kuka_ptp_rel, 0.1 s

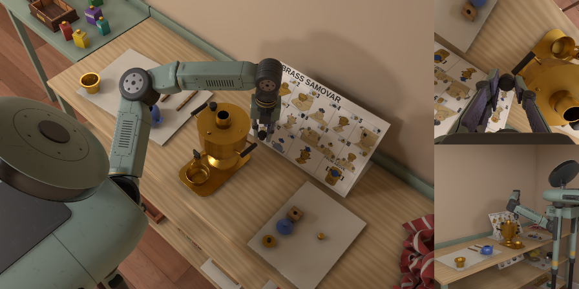R joints -42 114 76 94 65 100 -95, 707 -91 251, 1 0 -100, -61 79 -1, 25. Torso joints 604. Base. Camera 30 -544 1311, 42 40 -81, 68 -73 -1

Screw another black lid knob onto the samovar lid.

PTP_REL {A1 -3.09, A2 0.27, A3 -0.62, A4 1.25, A5 -0.54, A6 -0.26, A7 -2.24}
GRIP(0.0)
